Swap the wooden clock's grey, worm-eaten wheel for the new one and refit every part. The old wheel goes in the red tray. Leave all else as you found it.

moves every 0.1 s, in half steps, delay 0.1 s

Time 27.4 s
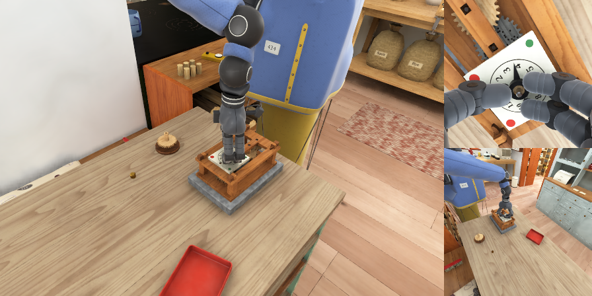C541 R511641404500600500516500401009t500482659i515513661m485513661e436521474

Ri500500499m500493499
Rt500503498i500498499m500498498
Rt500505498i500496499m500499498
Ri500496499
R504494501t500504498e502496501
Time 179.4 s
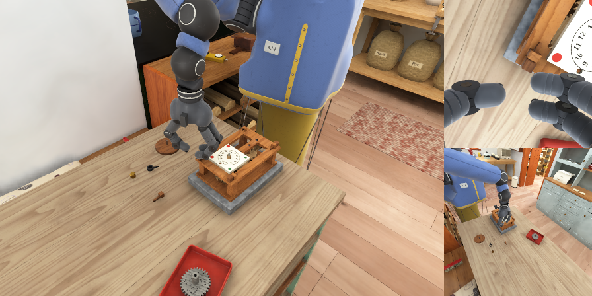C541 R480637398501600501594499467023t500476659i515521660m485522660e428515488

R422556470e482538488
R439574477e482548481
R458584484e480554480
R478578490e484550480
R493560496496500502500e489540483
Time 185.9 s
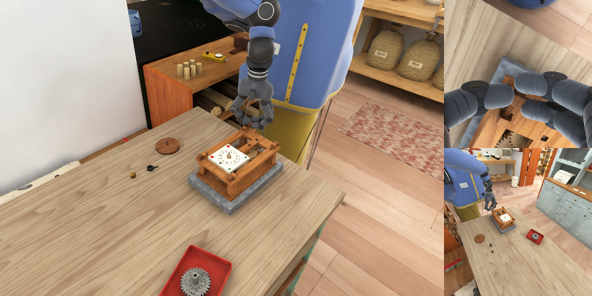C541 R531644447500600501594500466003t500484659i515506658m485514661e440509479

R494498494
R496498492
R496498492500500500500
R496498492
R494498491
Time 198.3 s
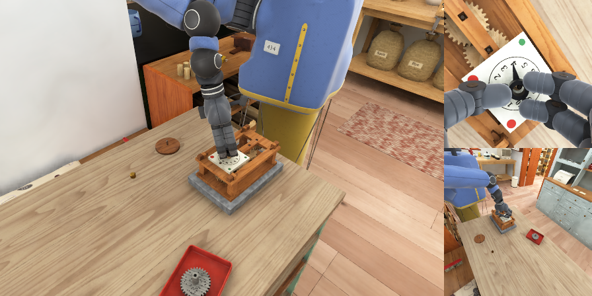C541 R510640404525595483508480402009t500482659i515514662m485512661e414533494

hold
R503500499
R504498498
hold
R506500499504500505500
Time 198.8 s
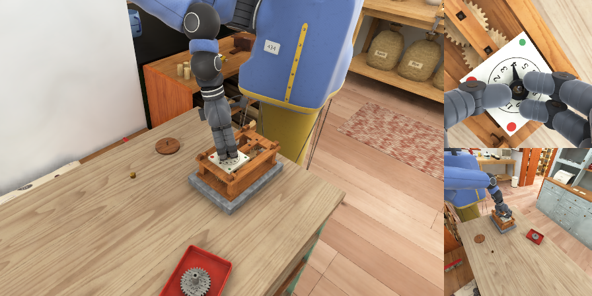C541 R510640404525595483508480402009t500482659i515514662m485512661e414533493

R504500501506500509500
R504500501504500508500
hold
hold
hold
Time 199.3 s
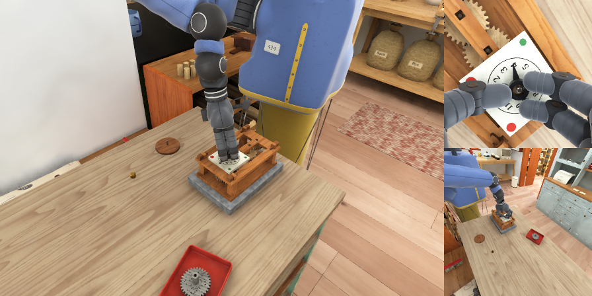C541 R510641404521597486509483402009t500482659i515514662m485512661e417531490

hold
R503500499507500507500
R506502499513500516500
R507504497514500519500
R506504499511500517500
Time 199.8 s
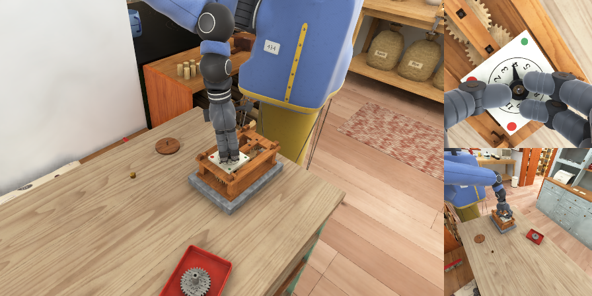C541 R511641404513599492510491401009t500482659i515514662m485512661e424527483

R502502501508500510500
hold
hold
hold
R502498501t500503499
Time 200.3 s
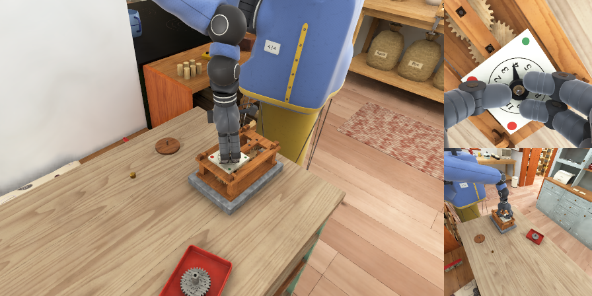C541 R511642404509599496510495401009t500482659i515514662m485512661e427525480

Rt500501500i500499500m500499500
Rt500499500i500501500m500501500
Rt500498500i500503500m500503500
Rt500496500i500504500m500504500
R502494501t500495500i500506500m500506500
R496472502t500493500i500509499m500510500e498486513
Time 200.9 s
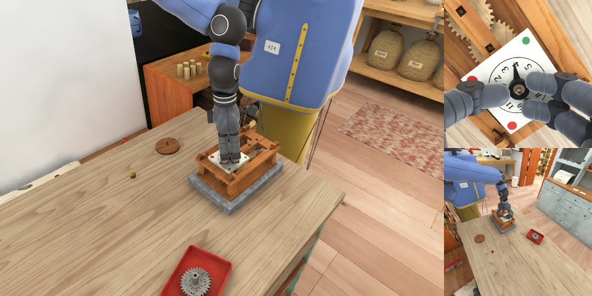C541 R510641404509599496510495401016t500479659i515518662m485516661e427525480

R484454502t500500499i500503499m500504500e494474527
R456454505499500502500t500498500i500504499m500505500e484478539
R429472506501498503500i500501499m500502499e472490546
R409494507502498504500e465504546
R405514507502498504500e465514539
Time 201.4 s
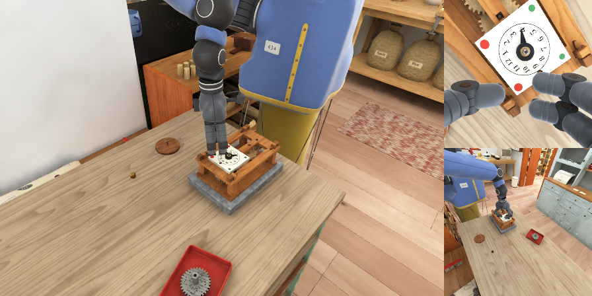C541 R493634406508600496511496401026t500475659i515523660m485523660e423521490

R405526507502498504500e465518535
R404532508501498506500e466520533
R405532509501498506500e471522529
R406532508501498506500e471524529
R406532508501496506500e472524527
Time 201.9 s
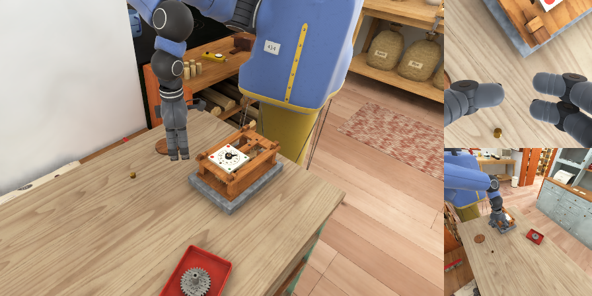C541 R468643408505600498514498401026t500475659i515523660m485523660e414525500

R404534508501498506500e474524526
R405536509501498506500e477522523
R406536508501498506500
R412540507501498506500
R419544507501498506500
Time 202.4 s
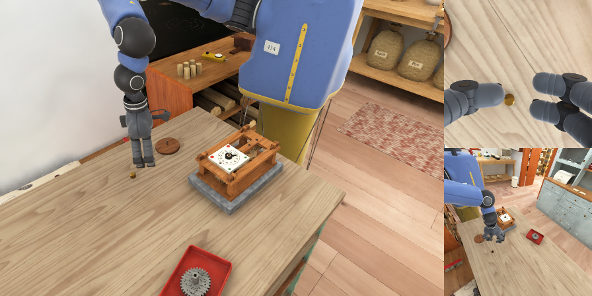C541 R445653410502600500516499401026t500475659i515523660m485523660e407532507

R439546505501498506500
R463540505e492522497
R486522503
hold
R503496499
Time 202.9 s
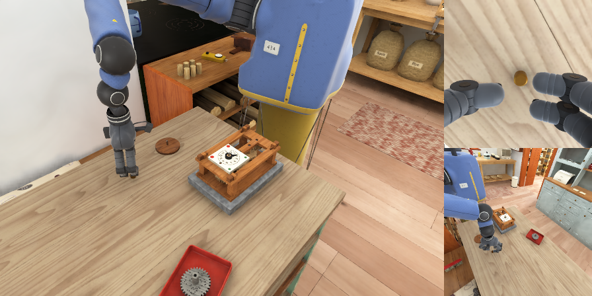C541 R435661411500600501517501401026t500475659i515523660m485523660e405536507

hold
hold
hold
R503522499
R503544499
R502550501
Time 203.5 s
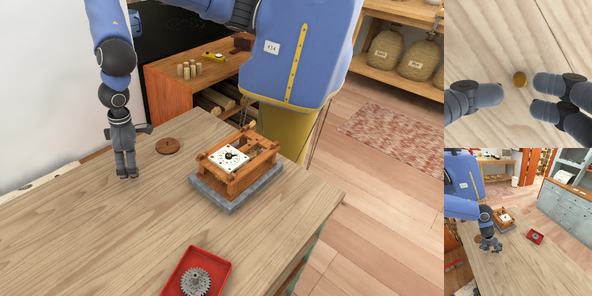C541 R435666410500600501517501401026t500475659i515523660m485523660e405539506

R503536499t500505499i500496500m500496500
R504520501499500502500t500506499i500495500m500495500
R503508502i500495500e501504496
Rt500503500i500495500m500495500
Rt500502500i500495500m500495500
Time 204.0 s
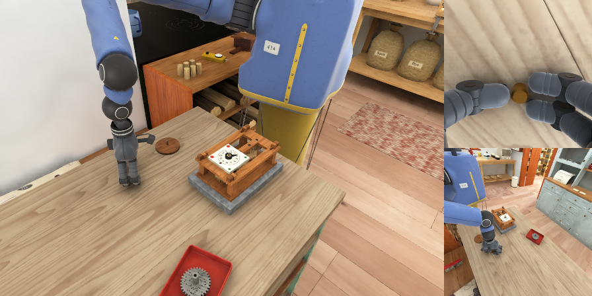C541 R435672410499600500517500401015t500481658i515517660m485517660e404541504

Rt500502500i500495500m500495500
Rt500503500i500495500m500495500
Rt500504500i500495500m500495500
Rt500499500i500495500m500495500
Rt500501499i500499499m500499499
Rt500504497i500497497m500497498
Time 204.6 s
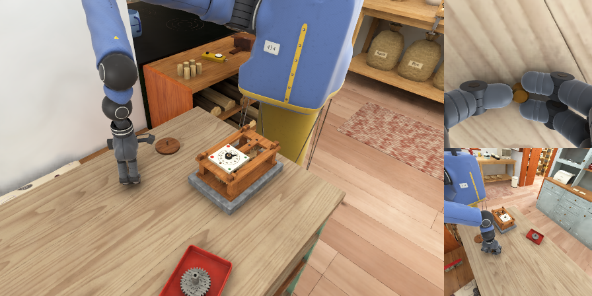C541 R435672410499600500517500401007t500482659i515512661m485512660e404541504

Rt500509495i500495496m500496496
Rm500495497
R504492501t500508496i500493497m500494497
R510468499
R519442500
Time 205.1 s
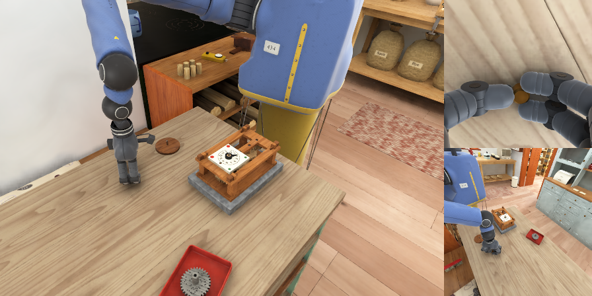C541 R435670410499600500517500401004t500485657i515511659m485511659e405540505

R542424499t500508497i500493497m500494498e513462502
R564418497e523456491
R583424494e528460480
R594434492e530466472
R601444492e532470466
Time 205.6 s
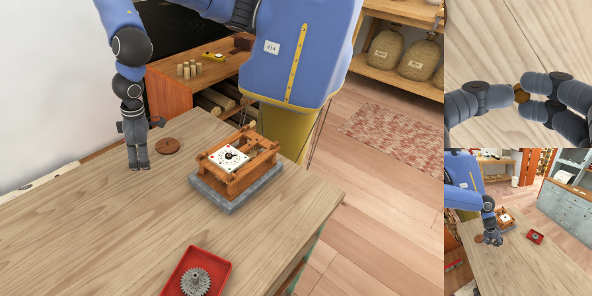C541 R452651409499600500517500401004t500485658i515511660m485511660e411529503

R603448493e534472463
R604452494e537474462
R604454494e538476460
R605452493e541474460
R605450493e544472459
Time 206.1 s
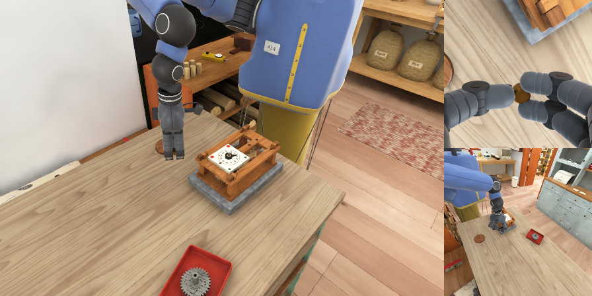C541 R476640407499600500516500401004t500486658i515511660m485511660e421520493

R607454494e546474459
R604460494e546478459
R604470494e549484455
R600484494e545492453
R574508496e530510458
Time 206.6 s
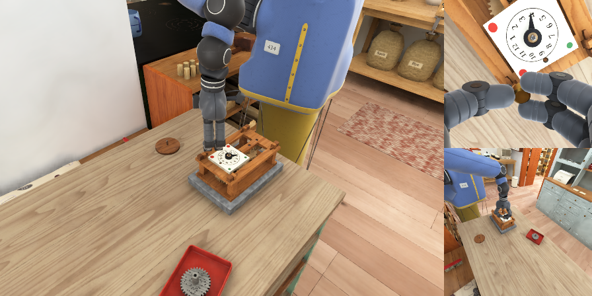C541 R506630405499600500516500401004t500486658i515511660m485511660e435514481

R544528498e513520470
R519524500
hold
hold
hold
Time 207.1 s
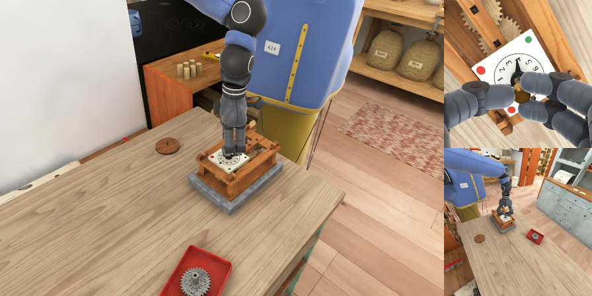C541 R511635404499600500516500401004t500486658i515511660m485511660e437516477

hold
R502506501
R502512504
R502518504
R502520501
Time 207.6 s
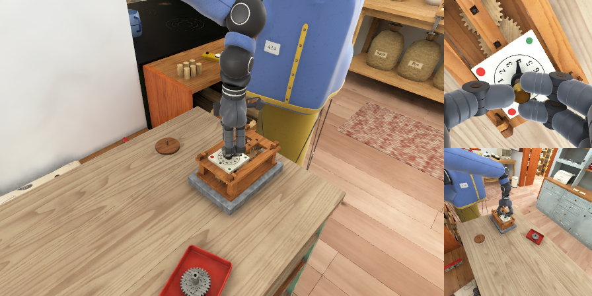C541 R511637405499600500517500401004t500486658i515511660m485511660e437518476

R503514499
hold
hold
hold
R502504501
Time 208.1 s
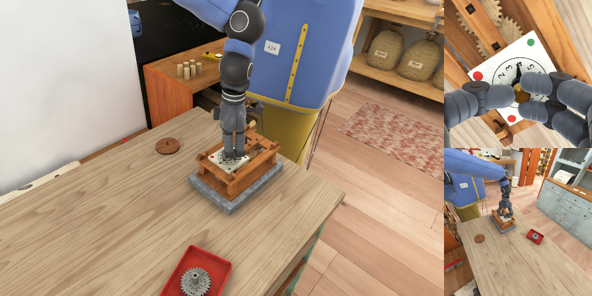C541 R511639405499600500517500401004t500486658i515511660m485511660e436519475

R502510501
R502512501
R502510501
hold
R502508501
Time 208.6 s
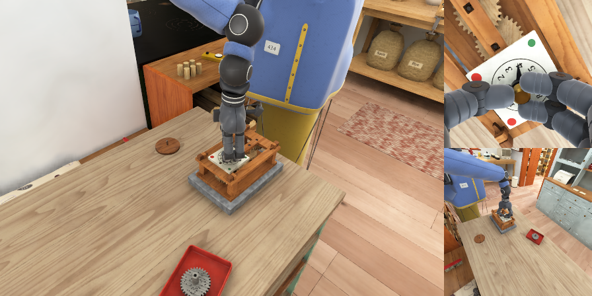C541 R511641405499600500517500401003t500486657i515511659m485511659e436520474

R503506499
hold
R503504499
R502496501
R502490501
hold
R503492499
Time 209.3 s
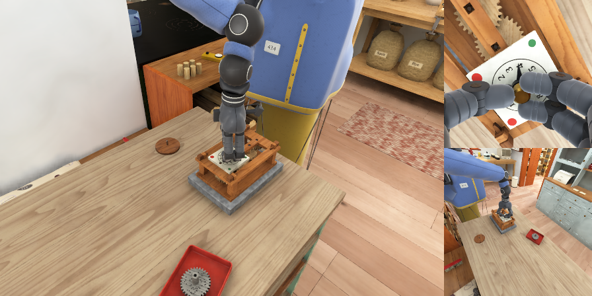C541 R511640405499600500517500401004t500485658i515511660m485511660e436520475

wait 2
Rm500494496
R502496501t500503497i500498497m500498497
Rt500496499i500506499m500506499
Rt500491501i500511500m500511500
R503496499t500490501i500512500m500512500
Ri500510501m500509501
Rt500497500i500504500m500504500
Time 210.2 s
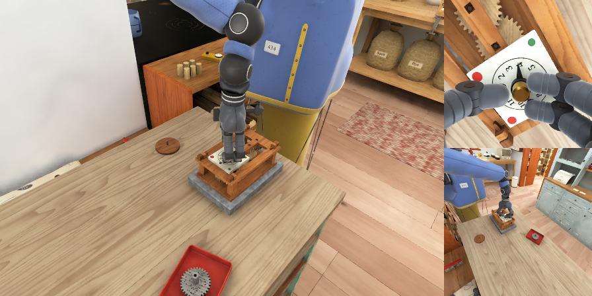C541 R511640404499600500517500401025t500476659i515523660m485523660e436520475

R503494502
R503472502e501484510
R507446504t500497500i500503500m500503500e505470518
R523428515t500489501i500511501m500511501e511460519
R543422529t500486508i500519514m500519514e517458518
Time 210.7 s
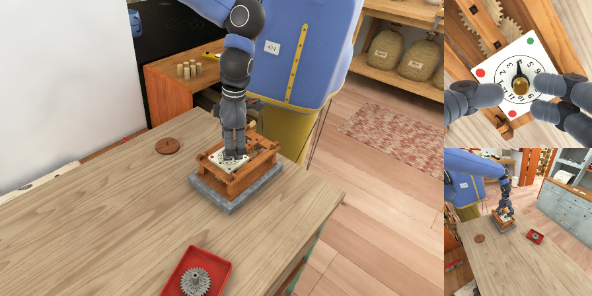C541 R512633405499600500516500401029t500474658i515525660m485525660e437514478

R561426538t500478517i500524518m500524518e523458513
R571436544t500474516i500527515m500527515e526464508
R575442549503500499500t500471510i500527506m500527506e528466504
R575444549t500472503i500525501m500526501e528466504
R575444547t500471500i500527500m500528500e541446515
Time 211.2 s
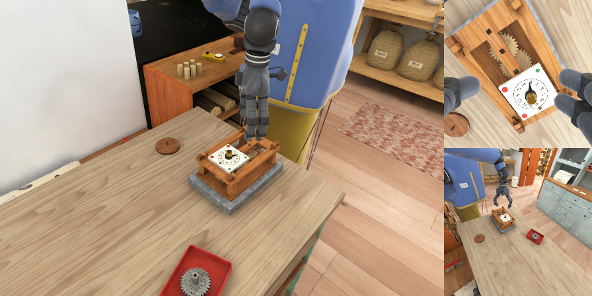C541 R530614417499600500516500401111t500433678i515566678m485566678e445503480

R573446546t500475499i500523500m500523500e550432526
R560454540t500483499e539450521
R545466530t500493500i500508500m500507500
R523482515t500498500
Rt500499500i500501500
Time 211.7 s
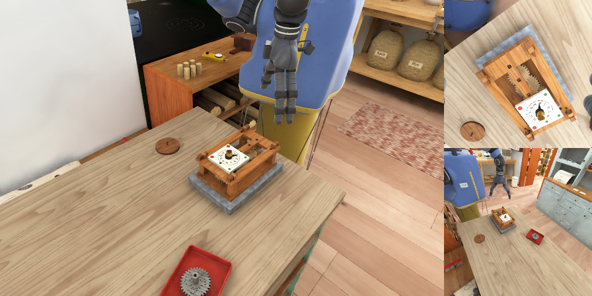C541 R543604426499600500516500401153t500408677i515590678m485590678e454491484

R503498499
hold
Rt500501500
Rt500501500
hold
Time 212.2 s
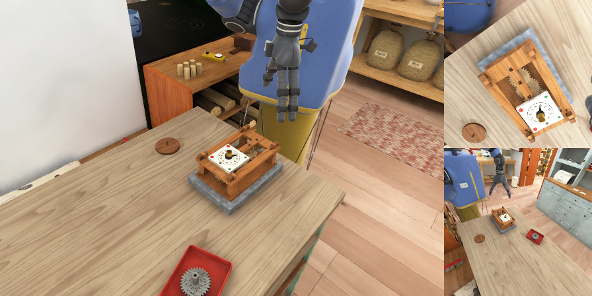C541 R543604426500600500516500401153t500408677i515590678m485591678e454492484

hold
hold
hold
hold
hold
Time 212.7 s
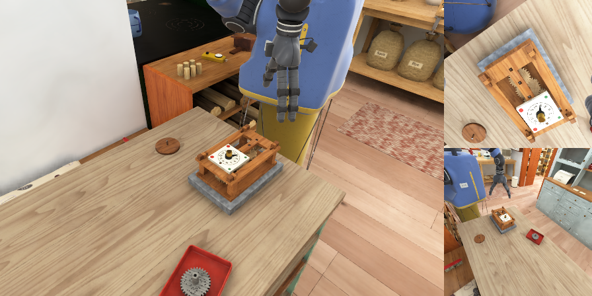C541 R543604426500600500516500401153t500408676i515590678m485591678e454492484

hold
hold
hold
hold
hold
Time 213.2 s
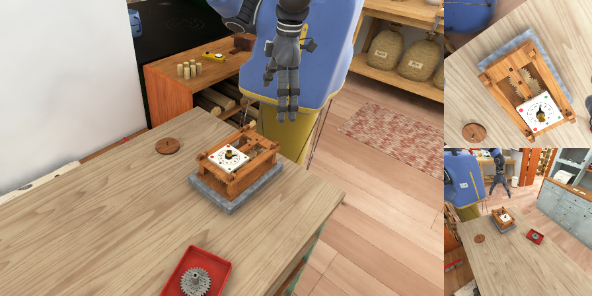C541 R543604426500600500516500401153t500408676i515590678m485591678e454492484

done
